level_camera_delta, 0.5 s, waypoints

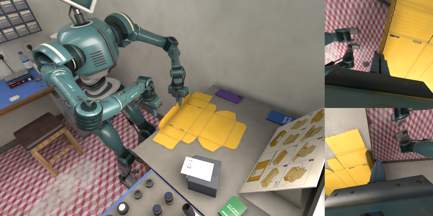R -122 637 701, 6 99 9, -80 0 59, 0. L 16 688 831, 0 100 -1, 81 0 -58, 3. Base. Camera 729, -8 65 76, 99 12 0

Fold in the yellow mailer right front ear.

R515544490500499500500 L499504500500500501499 B500500500
